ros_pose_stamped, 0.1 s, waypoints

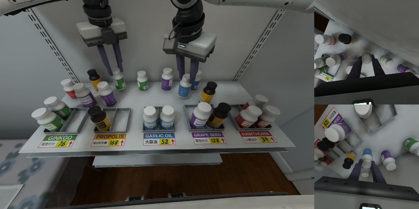R 492 -141 117, 25 -26 -93, 71 70 0, 35. L 560 148 118, 11 7 -99, 57 -82 0, 35. Base. Head -3 48. Camera 149 -5 349, 67 -4 -74, -6 -100 0
right_pose: {position: {x: 0.4917, y: -0.1405, z: 0.1173}, orientation: {x: 0.379, y: 0.907, z: -0.071, w: 0.169}}
right_gripper: {position: 0.0349}
left_pose: {position: {x: 0.5603, y: 0.1481, z: 0.1179}, orientation: {x: -0.952, y: -0.298, z: -0.061, w: 0.017}}
left_gripper: {position: 0.0350}
base: {forward: 0.0000, left: 0.0000, turn_left: 0.000}
head: {pan: -0.056, tilt: 0.838}

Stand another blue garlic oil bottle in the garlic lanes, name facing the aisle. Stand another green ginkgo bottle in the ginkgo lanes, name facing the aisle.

right_pose: {position: {x: 0.4776, y: -0.1253, z: 0.1179}, orientation: {x: 0.542, y: 0.821, z: -0.100, w: 0.151}}
right_gripper: {position: 0.0253}
left_pose: {position: {x: 0.4983, y: 0.1241, z: 0.1184}, orientation: {x: -0.930, y: -0.363, z: -0.056, w: 0.022}}
left_gripper: {position: 0.0004}
base: {forward: -0.0006, left: 0.0000, turn_left: 0.000}
head: {pan: -0.058, tilt: 0.837}
